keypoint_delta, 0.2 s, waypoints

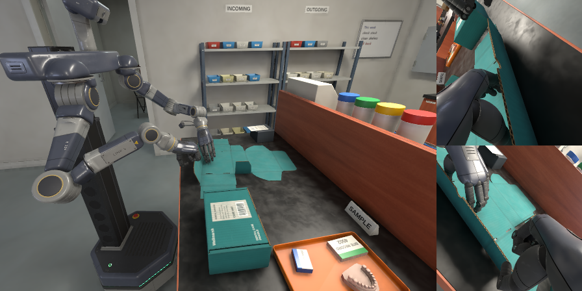R -115 433 717, 19 98 10, 86 -21 46, 4, tips 17 24 106, 21 42 63, 6 44 75, -10 40 67, -21 39 60. L -71 501 908, 21 98 1, -12 2 99, 90, tips 12 6 124, 18 -100 125, 4 -99 125, -12 -100 122, -28 -99 105. Base. Camera 1337, -1 44 90, 100 2 0

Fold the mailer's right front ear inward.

R498534503496501498505499502t500500500i500500500m500500500r500500500l500500500 L501518505501502495498501504t504498501i503500500m500500500r500500500l500499500 B500500500
